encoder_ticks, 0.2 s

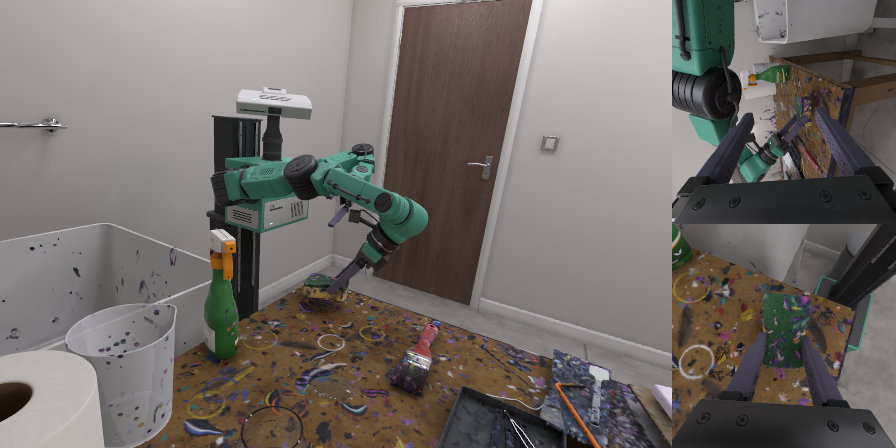R joints 109 -10 126 40 28 113 137, 472 -254 59, -58 -18 -79, -30 95 0, 42. L joints 137 64 -142 144 12 12 168, 330 -60 174, 11 -94 -31, -4 31 -95, 80. Torso joints 590. Camera 838 -914 418, -48 83 -27, 85 52 8
3283,1929,3485,2507,2370,3334,3601,42,3602,2776,430,3690,2188,2183,3956,80,590

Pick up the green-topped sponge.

3279,1935,3472,2482,2335,3316,3506,41,3601,2776,430,3689,2188,2183,3956,80,590
